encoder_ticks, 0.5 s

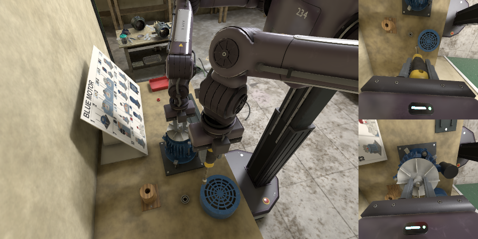R joints 92 9 -113 85 -68 3 76, 470 -3 221, 0 0 -100, -100 0 0, 26. L joints 127 51 -123 114 -78 19 58, 444 247 393, 0 -1 -100, -100 0 0, 33. Torso joints 911. Base. Camera 570 475 821, -13 -65 -75, -97 23 -3
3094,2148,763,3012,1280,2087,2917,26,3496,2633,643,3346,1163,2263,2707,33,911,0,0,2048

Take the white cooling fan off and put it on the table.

3098,2151,766,3016,1276,2090,2919,0,3496,2633,644,3346,1163,2264,2707,0,911,0,0,2048
